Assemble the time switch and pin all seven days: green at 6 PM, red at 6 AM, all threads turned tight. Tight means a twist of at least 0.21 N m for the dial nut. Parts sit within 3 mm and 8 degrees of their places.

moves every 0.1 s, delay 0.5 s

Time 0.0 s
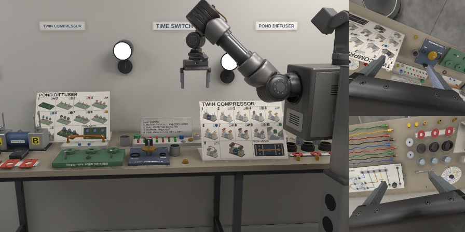C513 R725559691500600500402500481110e766485643 L522561642500600500402500481110e524484579

hold
B500500502
B500500506
B500500513
B500500521
L499500499 B500500528
B500500534
R499500500 B500500540
R499500500 L500500499 B500500546
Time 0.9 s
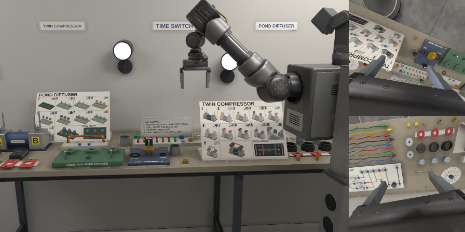C513 R723559692500600500402500480110e765485644 L521561640500600500402500480110e524484578

B500500552
B500500557
R499499500 L499500499 B500500562
B500500567
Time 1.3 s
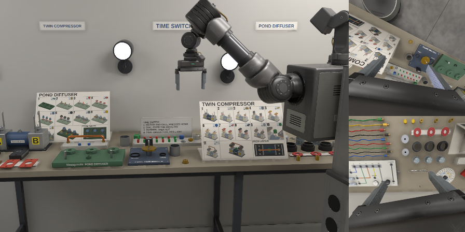C513 R712559697500600500404500472110e759485652 L515561628500600500404500472110e523484568

B500500572
R500500499 L500500499 B500500575
R500500499 B500500579
B500500581
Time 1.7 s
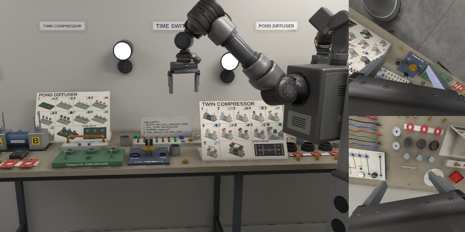C513 R691559703500600500410500457110e745485665 L507561605500600500410500457110e524484548

B500500584
B500500587
B500500587
B500500588
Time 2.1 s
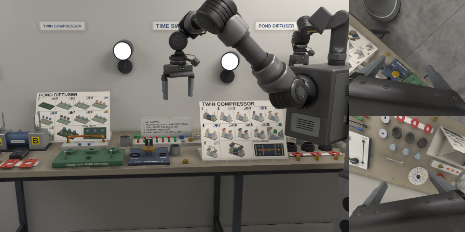C513 R661559707500600500421500439110e722485681 L501561572500600500421500439110e530484521

R500500500 B500500589
B500500590
B500500589
B500500587
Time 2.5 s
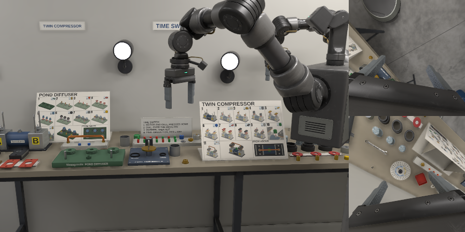C513 R625559703500600500438500422110e692485692 L503561534500600500438500422110e544484491

B500500586
B500500584
B500500582
B500500578
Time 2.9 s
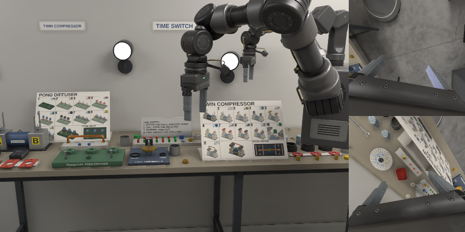C513 R590559690500600500460500408110e657485697 L516561495500600500460500408110e566484464

B500500574
B500500571
B500500566
R501500501 B500500561
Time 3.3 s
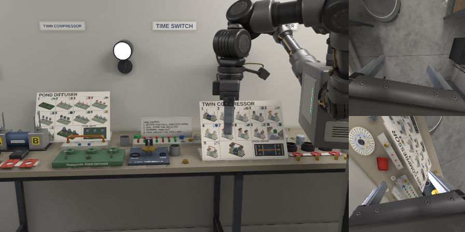C513 R561559669500600500483500401110e624485692 L537561462500600500483500401110e593484444

B500500556
B500500549
B500500544
L499500501 B500500538
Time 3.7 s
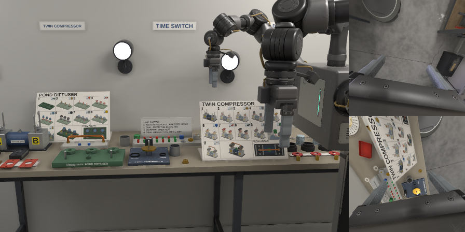C513 R539559644500600500507500400110e592485678 L563561436500600500507500400110e626484431

R500500501 L499500501 B500500531
B500500525
B500500519
R501500501 B500500512
